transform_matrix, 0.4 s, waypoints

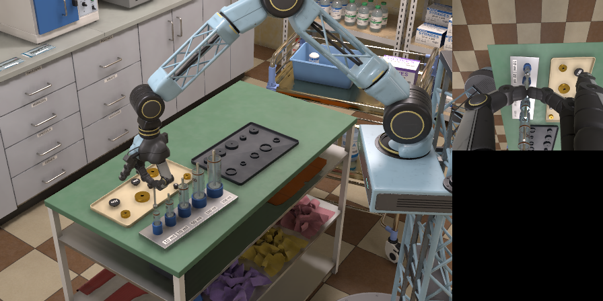R 793 107 199, 0 0 -100, 80 -60 0, 0, tips 0 -13 159, 30 105 172, 0 8 161, -30 95 176. Camera 465 1643 1300, 6 -84 -53, -100 -7 0
matrix: 0.598 0.801 0.000 0.793 0.801 -0.598 -0.002 0.107 -0.001 0.001 -1.000 0.199; gripper: 0.000; thumb: 0.000 -0.013 0.159; index: 0.030 0.105 0.172; middle: 0.000 0.008 0.161; ring: -0.030 0.095 0.176

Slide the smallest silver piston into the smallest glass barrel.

matrix: 0.598 0.801 -0.027 0.795 0.801 -0.598 0.014 0.106 -0.005 -0.030 -1.000 0.178; thumb: 0.000 0.008 0.143; index: 0.030 0.108 0.170; middle: 0.000 -0.024 0.134
